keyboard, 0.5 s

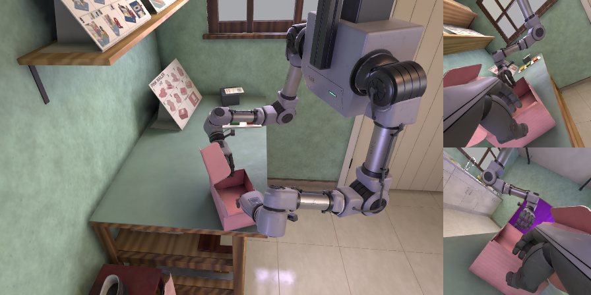R 0 778 912, 11 90 -42, 23 -44 -87, 34, tips 15 22 124, 23 71 125, 5 72 125, -13 72 121, -33 72 109. L 82 761 685, -10 93 36, 25 37 -89, 31, tips 15 -24 125, 22 -70 125, 5 -70 125, -13 -70 122, -33 -71 109. Base. Camera 1653, -2 58 81, 100 4 0

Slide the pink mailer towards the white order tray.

R> a1 r17 w19 i3 j1 x3 thumb 0 -2 0 middle 0 -1 -1 L> d2 r38 s69 i8 q6 j4 z21 thumb 0 10 0 index 1 -11 0 middle 0 -11 0 ring -1 -11 0 little -2 -10 1
